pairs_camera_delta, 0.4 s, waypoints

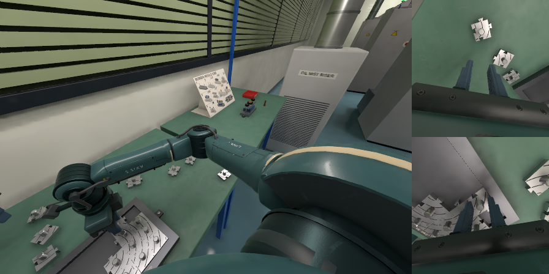R -272 262 413, 0 80 60, -52 -51 69, 28. L -555 212 362, 0 80 59, 100 -1 1, 28. Base. Camera 495, 0 -81 -59

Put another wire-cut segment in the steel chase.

R: position x=+1 y=-10 z=-7 rotation rx=-0.1 ry=+0.0 rz=+0.0 | L: position x=+0 y=+0 z=+0 | base forward=+0 left=+0 turn_left=+0.0
